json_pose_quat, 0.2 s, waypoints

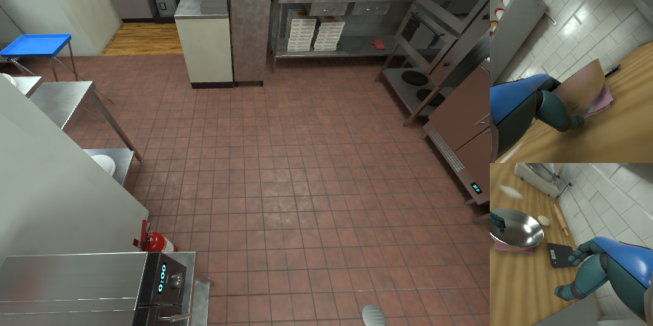R 621 -265 262, 6 7 -100, 70 71 9, 60, tips 15 9 124, 21 84 126, 4 84 125. L 510 -1 34, 66 4 -75, -73 -16 -66, 29, tips 15 -25 124, 21 -68 125, 4 -69 125. Base. Camera -1541 599 838, 2 56 -83, 100 -4 -1
{"right": {"position": [0.621, -0.265, 0.262], "rotation": [0.017, 0.378, 0.925, 0.043], "gripper": 0.060, "thumb": [0.015, 0.009, 0.124], "index": [0.021, 0.084, 0.126], "middle": [0.004, 0.084, 0.125]}, "left": {"position": [0.510, -0.001, 0.034], "rotation": [0.243, -0.717, 0.599, -0.260], "gripper": 0.029, "thumb": [0.015, -0.025, 0.124], "index": [0.021, -0.068, 0.125], "middle": [0.004, -0.069, 0.125]}, "base": [0.000, 0.000, 0.000]}

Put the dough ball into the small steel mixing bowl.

{"left": {"position": [0.507, -0.002, 0.039], "rotation": [0.242, -0.718, 0.601, -0.255], "thumb": [0.016, -0.024, 0.124]}}
